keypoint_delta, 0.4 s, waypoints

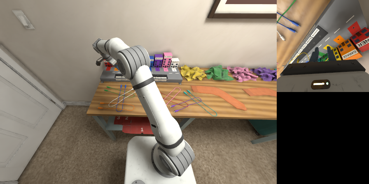R -180 451 661, 25 91 34, -70 -8 71, 28. Base. Camera 578, 0 76 65, 100 0 0

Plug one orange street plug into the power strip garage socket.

R531498436391522432409511455 B500500500
